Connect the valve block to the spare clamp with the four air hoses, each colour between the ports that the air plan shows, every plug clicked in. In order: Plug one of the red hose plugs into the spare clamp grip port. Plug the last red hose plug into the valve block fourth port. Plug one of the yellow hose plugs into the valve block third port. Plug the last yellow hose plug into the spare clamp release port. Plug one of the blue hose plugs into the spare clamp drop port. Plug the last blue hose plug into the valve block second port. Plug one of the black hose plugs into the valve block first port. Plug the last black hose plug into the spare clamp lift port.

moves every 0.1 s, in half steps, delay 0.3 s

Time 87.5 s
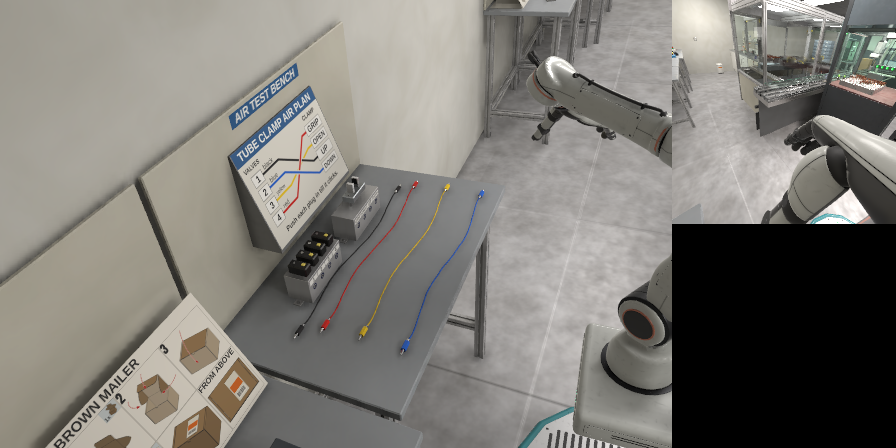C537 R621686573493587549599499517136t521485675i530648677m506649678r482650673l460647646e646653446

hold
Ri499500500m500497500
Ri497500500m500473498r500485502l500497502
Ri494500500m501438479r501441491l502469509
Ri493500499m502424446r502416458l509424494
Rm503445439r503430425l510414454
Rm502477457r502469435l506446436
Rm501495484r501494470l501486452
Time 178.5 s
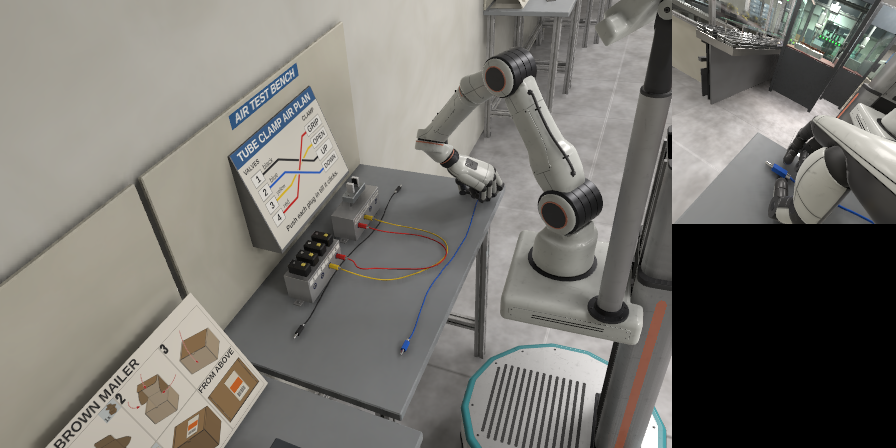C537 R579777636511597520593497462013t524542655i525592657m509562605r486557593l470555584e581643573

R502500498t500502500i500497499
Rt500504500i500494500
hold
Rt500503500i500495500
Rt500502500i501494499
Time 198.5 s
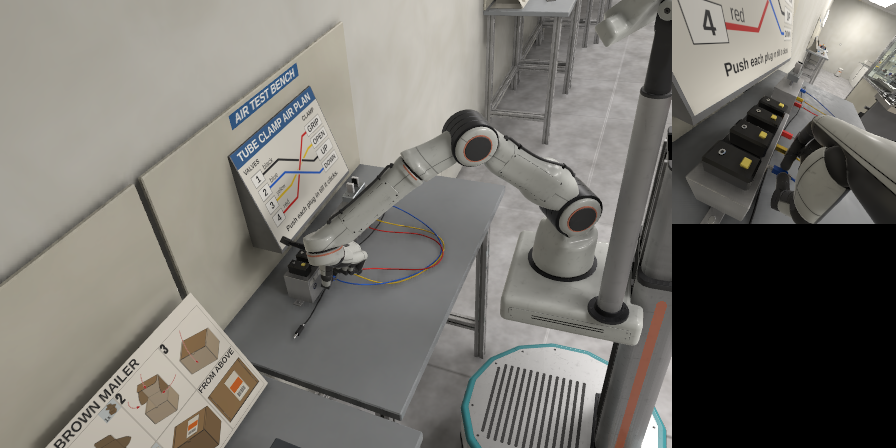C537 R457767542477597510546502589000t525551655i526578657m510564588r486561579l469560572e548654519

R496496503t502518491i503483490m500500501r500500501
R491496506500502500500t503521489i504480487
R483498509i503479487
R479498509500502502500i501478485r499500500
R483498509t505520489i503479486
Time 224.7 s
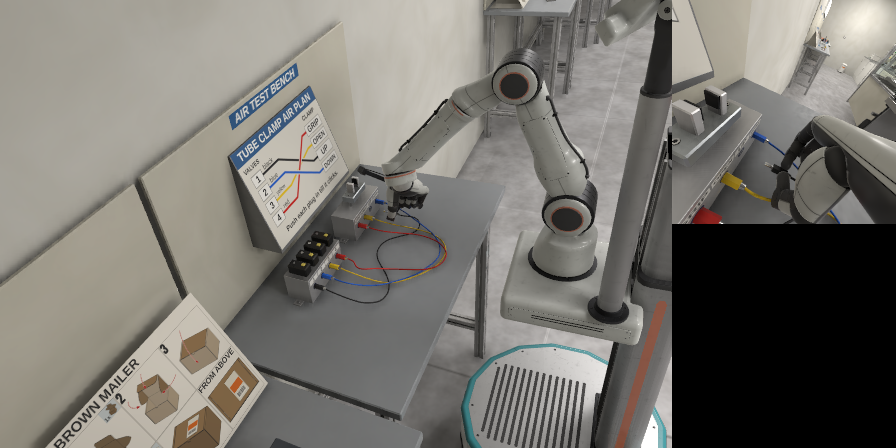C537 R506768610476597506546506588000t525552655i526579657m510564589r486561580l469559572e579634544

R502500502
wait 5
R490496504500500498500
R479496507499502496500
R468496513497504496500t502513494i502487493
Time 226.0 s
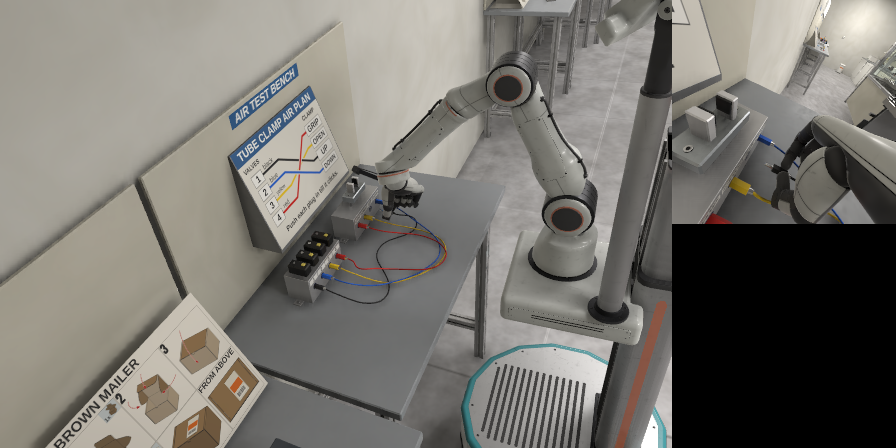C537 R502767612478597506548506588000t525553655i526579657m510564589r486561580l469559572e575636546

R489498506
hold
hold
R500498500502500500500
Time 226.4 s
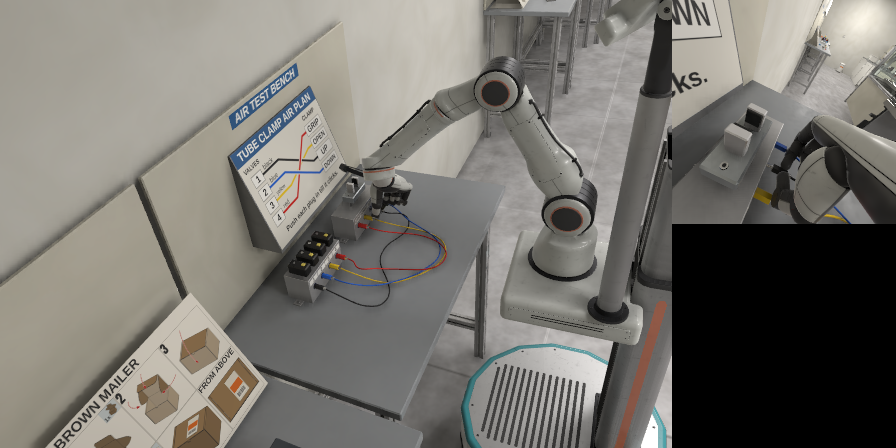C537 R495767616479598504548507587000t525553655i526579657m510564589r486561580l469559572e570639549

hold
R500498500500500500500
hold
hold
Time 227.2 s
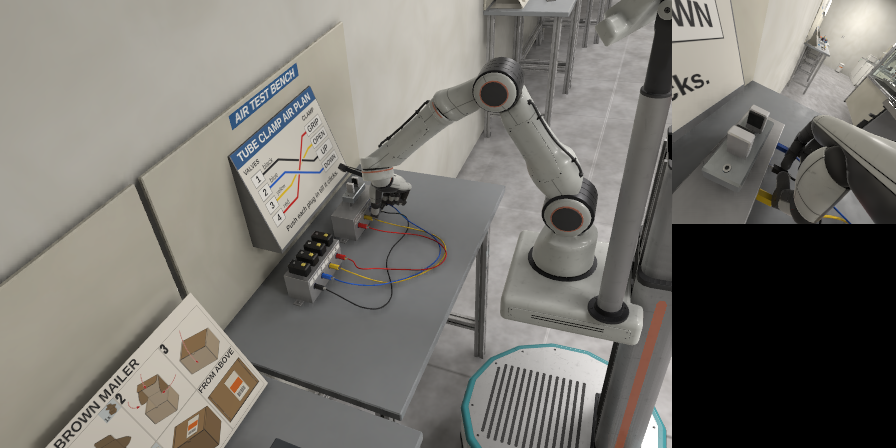C537 R495767616479598505548506587000t524553655i526579657m510564589r486561580l469559572e569639549

R477498510500502502500t503521488
R475498510
R475498510
R477498510
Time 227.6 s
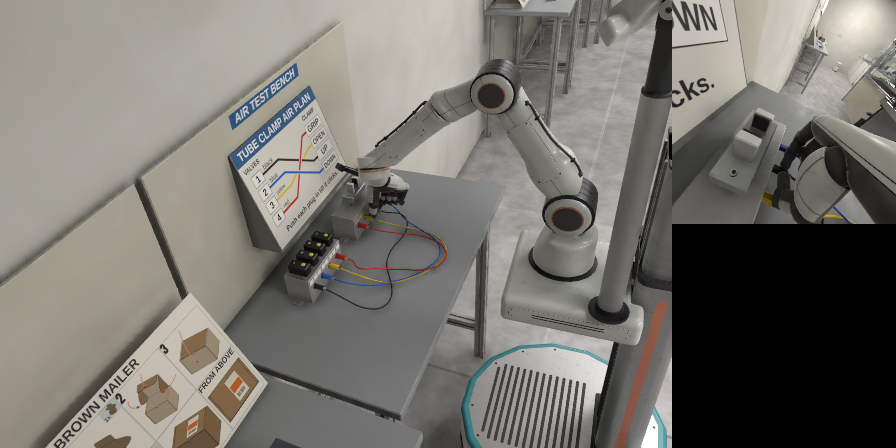C537 R493767617479598505551506586000t523553655i527579657m510564589r486561580l469559572e567640549

hold
hold
R481500507498498500500
hold
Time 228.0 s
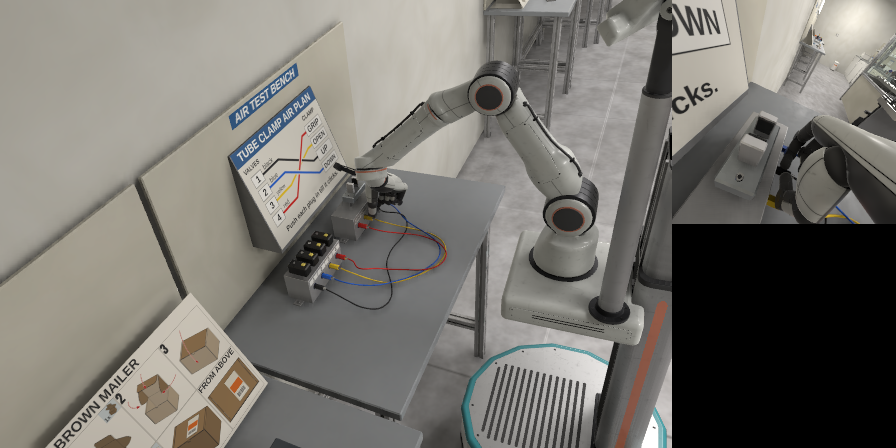C537 R492767617480598506552506585000t519554654i527579657m510564589r486561580l469559572e566641550

hold
R481500507500500502500
R481500505501502504500
R481500505501504504500
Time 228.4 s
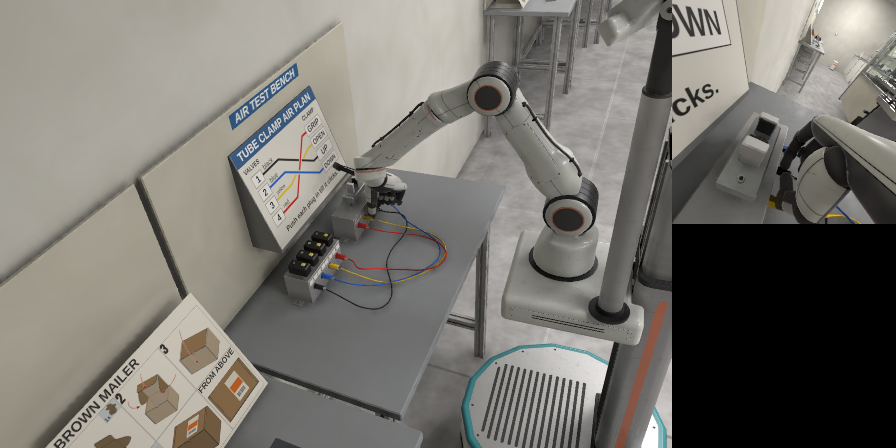C537 R492767617480598506553506585000t519554654i527579657m510564589r486561580l469559572e566642550

R481500505498504502500
R483500505498502502500
hold
hold
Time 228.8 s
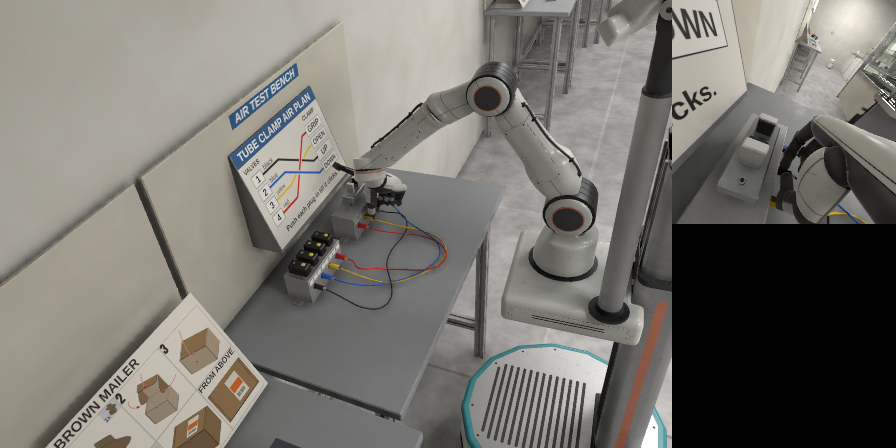C537 R491767618479597508556505583000t518554654i527579657m510564589r486561580l469559572e565642550

hold
R483498505500500500500
R481498505500502500500
R481498505498504502500
R483498505498504502500
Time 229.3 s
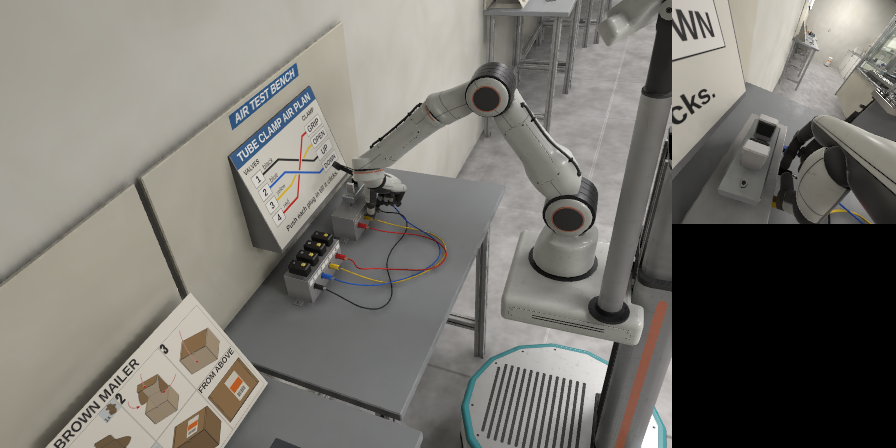C537 R491767618478597508557506582000t518554654i527579657m510564589r486561580l469559572e565642550

R483498505
hold
hold
R483498505500496502500
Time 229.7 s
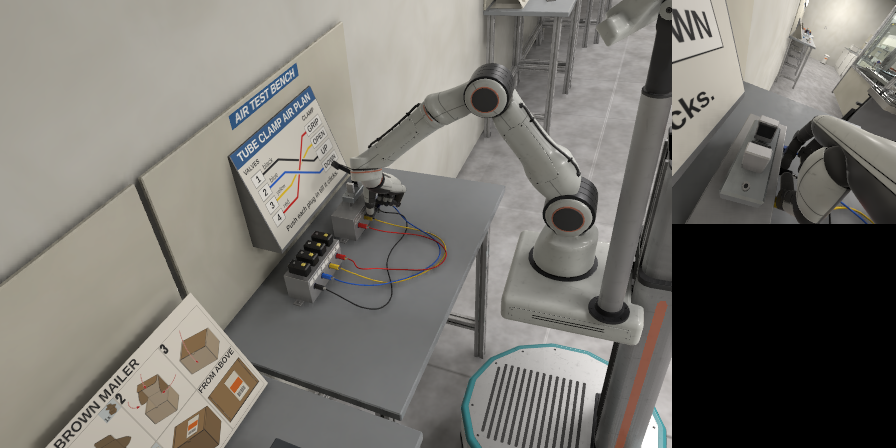C537 R491767618479597508560506580000t518555654i528580657m510564589r486561580l469559572e564643550

R483498507500492502500
R483498507500490500500
R483498507500490500500
R483498507500490502500
R483498507500488502500
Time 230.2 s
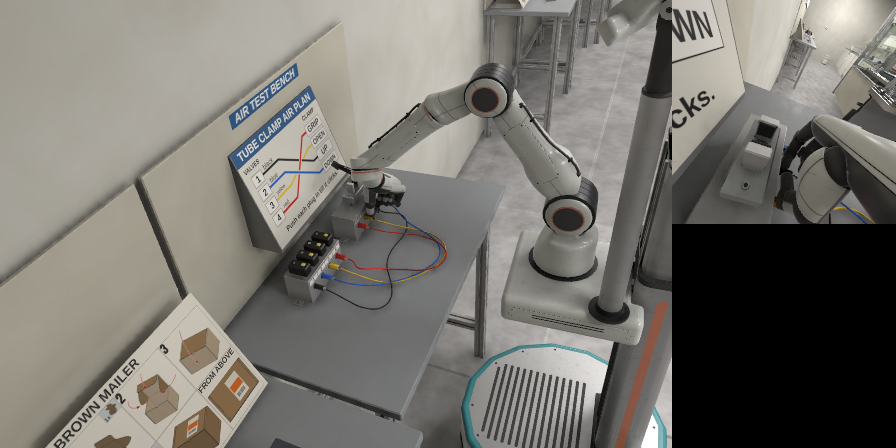C537 R491767618478597508559506581000t518555654i527580657m510564589r486561580l469559572e564643550

R483498509500488500500
R483498509498488500500
hold
hold
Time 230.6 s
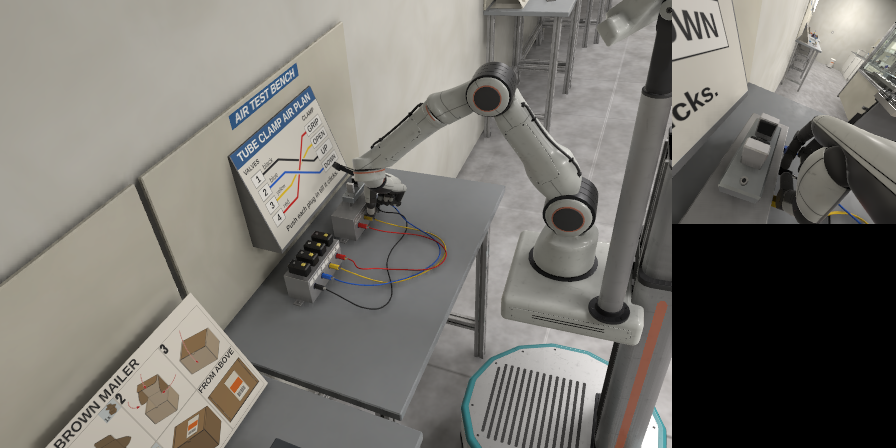C537 R491767618478597507554506584000t519554654i527580658m510564589r486561580l469559572e565642550

R483500507500498502500
R483500507501500504500
R483500505499502504500
R485500505499504504500
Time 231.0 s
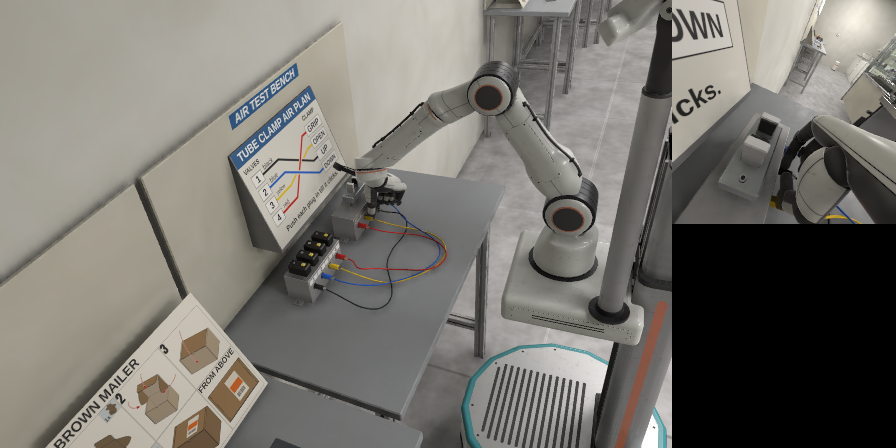C537 R491767618478597507552506585000t519554654i527580657m510564589r486561580l469559572e566641550

R485500505501504504500
R486500504501502504500
hold
R488500504498500502500
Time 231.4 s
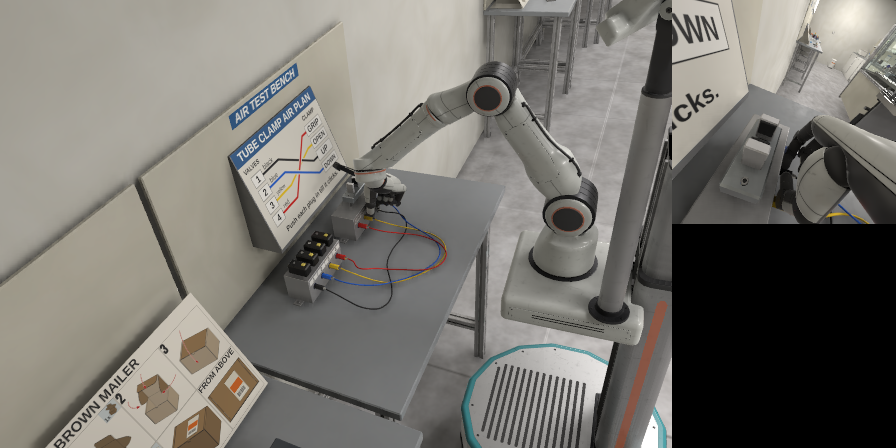C537 R490767618477597508555506584000t519554654i527580658m510564589r486561580l469559572e565642550

hold
hold
R492500501t507516492i502481489m500500499r500501499
R498500498t507514493i501483490
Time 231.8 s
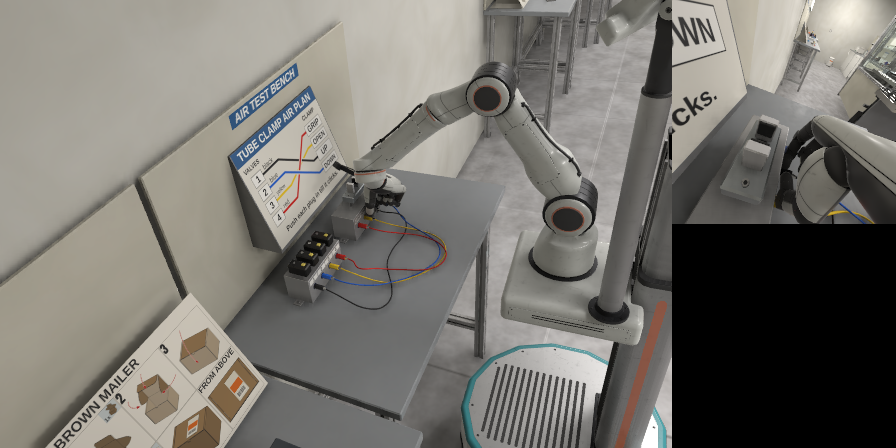C537 R490767618476596509557506582000t519555654i528580658m510564589r486561580l469559572e565642550

R503500495t507512494i501485491
R507500495i503486491
R507500495t506511495i503486492
R507500495t506510495i503487492
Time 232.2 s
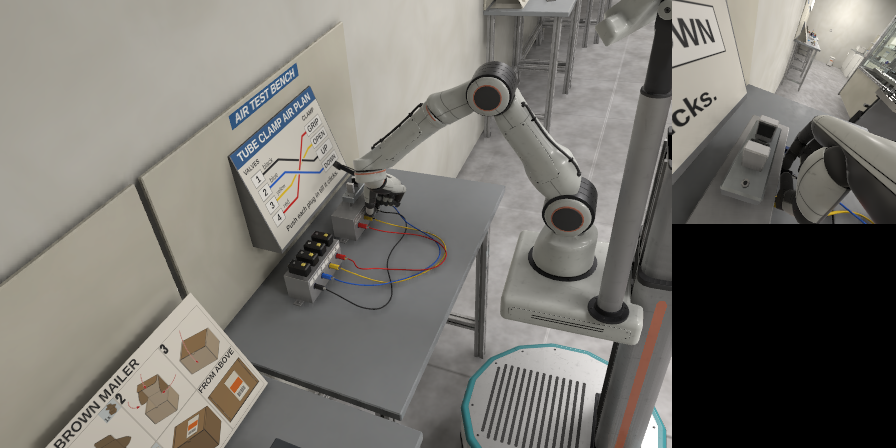C537 R490767618475596509556507582000t519554654i526580658m510564589r486561579l469559572e566642550

Rt505510495
hold
Rt503507497i501491495
Rt501502499i500497498
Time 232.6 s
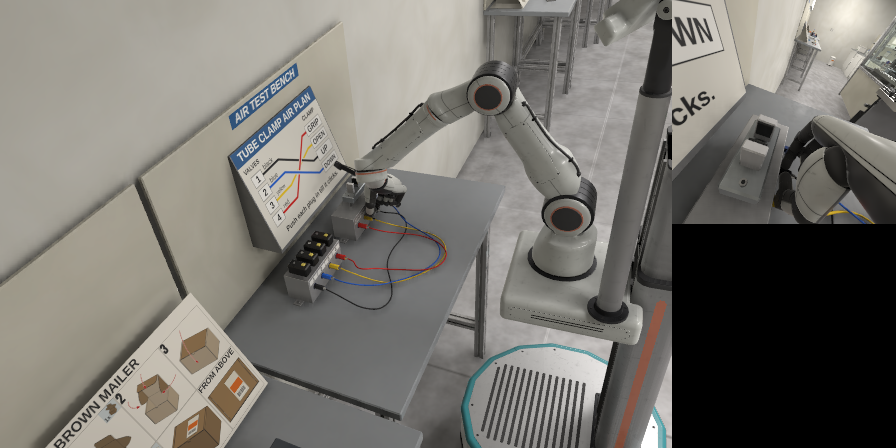C537 R490767618475596509556507583000t521554654i526580658m510564589r486561579l469559572e566641549

R504500497t500499500i500501500
Rt500498500i500501500
R502500498t500497500i500502500
Rt500497500i500503500
Rt500494500i499506499m500499503r500499502l500499502
R504500499500500500500t502490501i498512499m500499508
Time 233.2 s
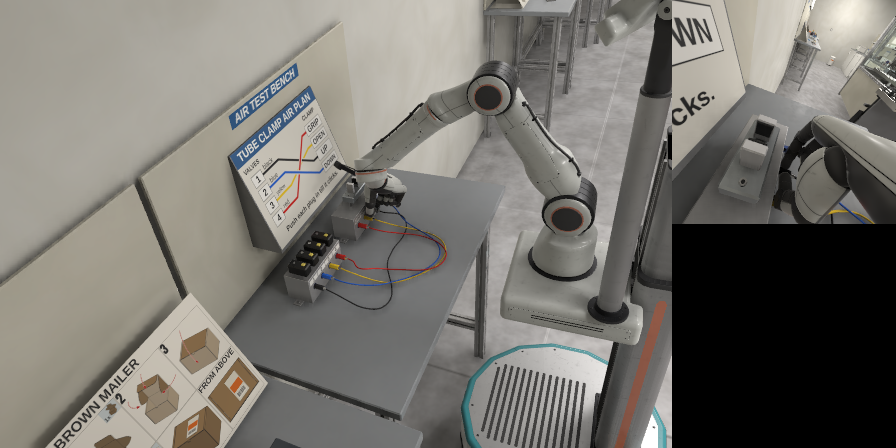C537 R490767618475596509556507582000t521553654i526581658m510564589r486561579l469559572e566641549

Rt503490502i498513499m499499508r500497508l501497507
Rt503491502i497512499m499500509r500498505l501498505
Rt502493502m499500508r500496506l501497505
Ri498509502m500500503r500497505l501498504
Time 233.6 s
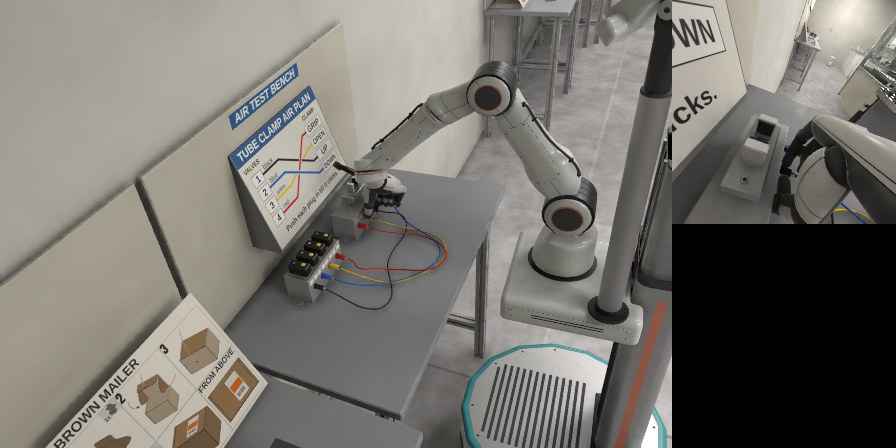C537 R490767617475596509556506583007t522546654i526586656m510563594r486560581l469558574e566641549

R509496503t500490500i497513502m500500503
R514484502t498484502i496517503m500500503r500500503l501500503
R527466494500498502500t497483511i495523513m500499504r500501502
R540454483503496504500t497489518i497522521r500501502l500501502
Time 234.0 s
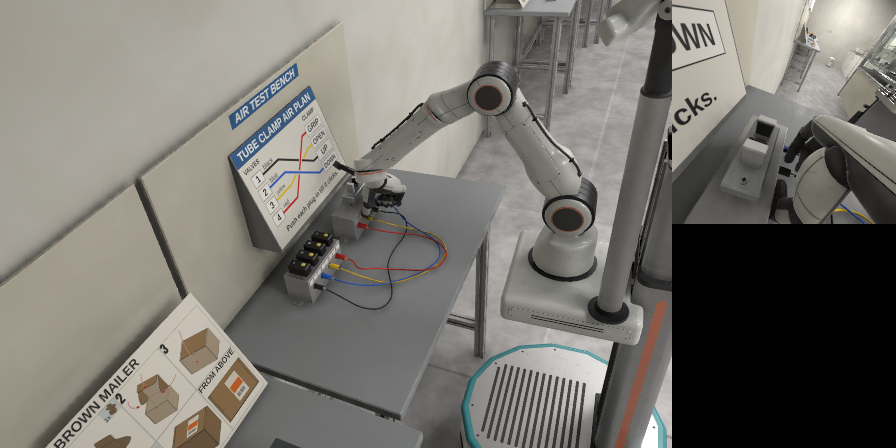C537 R490766617475596510556506582019t525539655i524596655m509563602r486555590l470554581e566641549

R556458473505496505500t501491517i499514518r500501502
R568466467507494507500t501488510i502501508l500501501
R573464464509492507500t500490504i502498502
R571452464509492509500t501494501
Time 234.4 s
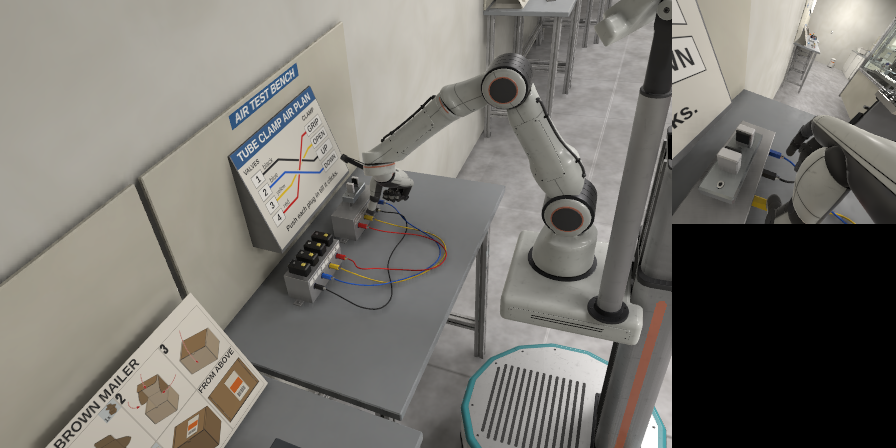C537 R497759615473596510554506584052t522520670i519625674m509562606r486556593l470555584e574636546

R556430473509492509500t499498500
R538416482509492507500t499500500
R526428488507494505500
R521454491505496503500
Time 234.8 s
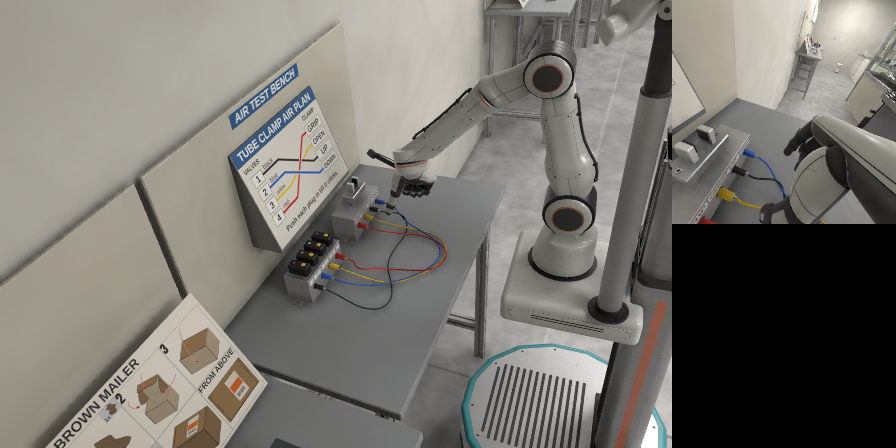C537 R512750607466593516549503587062t523509677i521624678m509562606r486557594l470555584e593629537

R512480496
R502494500
hold
hold
